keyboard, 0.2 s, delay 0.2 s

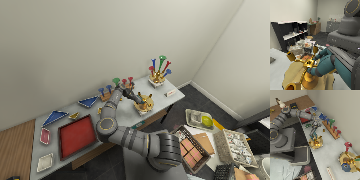R 84 633 432, 57 73 37, 55 -1 -84, 15, tips 11 20 104, 13 56 106, 6 38 53. Camera 768, 2 76 65, 100 -3 0

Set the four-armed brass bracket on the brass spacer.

> z5 thumb 1 -3 -1 index 1 3 -1
